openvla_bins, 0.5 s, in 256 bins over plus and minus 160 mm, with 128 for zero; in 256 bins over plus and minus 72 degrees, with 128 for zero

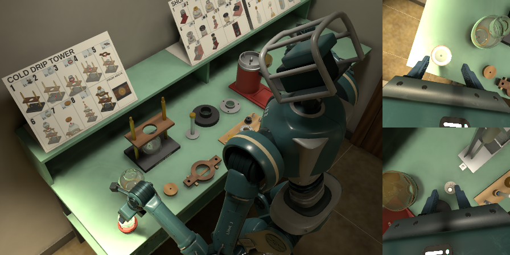R 517 -383 1883, -10 34 93, 97 -18 17, 40. L -209 290 1258, -30 45 84, 61 -59 53, 78. Base. Camera 1244, 0 -68 -74

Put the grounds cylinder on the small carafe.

128 128 128 128 128 128 93 121 141 132 125 129 125 182 128 128 128
